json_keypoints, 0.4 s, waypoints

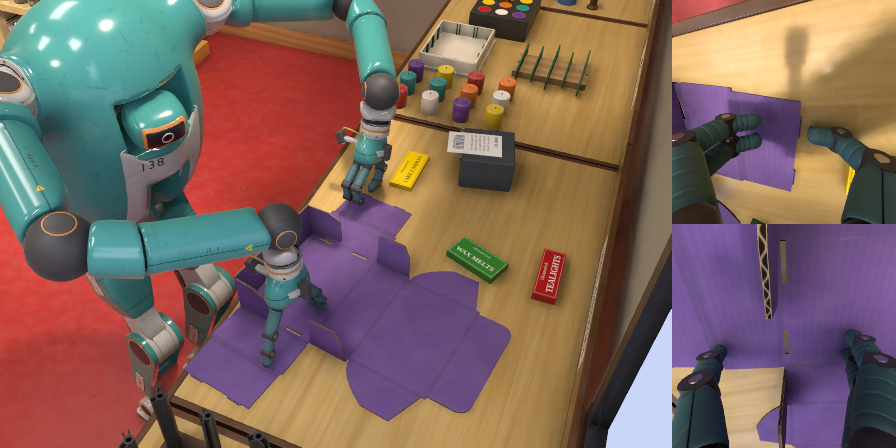R 531 -117 17, 6 0 -100, -5 100 0, 126, tips 0 -74 146, 12 74 147, -12 74 147. L 434 248 10, 1 -23 -97, -4 97 -23, 44, tips 0 32 129, 12 -30 131, -12 -30 131. Base. Camera 1012 -659 933, -43 59 -68, 82 58 -1
{"right": {"points": [524.4, -117.6, 136.8, 534.7, -190.1, 16.9, 527.3, -44.2, 17.1], "thumb": [0.0, -73.9, 145.9], "index": [11.5, 74.0, 146.5], "middle": [-11.5, 74.3, 147.2]}, "left": {"points": [433.0, 275.9, 126.6, 432.9, 279.4, 2.4, 435.3, 216.9, 17.3], "thumb": [0.0, 31.5, 129.1], "index": [11.5, -30.0, 130.8], "middle": [-11.5, -29.8, 130.8]}, "base": [0.0, 0.0, 0.000]}

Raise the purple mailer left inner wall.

{"right": {"points": [522.9, -114.3, 126.3, 533.0, -184.9, 8.3, 526.0, -49.1, 4.8], "thumb": [0.0, -70.3, 147.4], "index": [11.5, 69.6, 148.8], "middle": [-11.5, 73.8, 147.0]}, "left": {"points": [434.0, 262.4, 119.7, 433.8, 265.6, -4.5, 436.2, 203.6, 10.3], "thumb": [0.0, 30.9, 129.2], "index": [11.5, -29.6, 130.9], "middle": [-11.5, -30.5, 130.8]}, "base": [-0.1, -0.1, 0.000]}
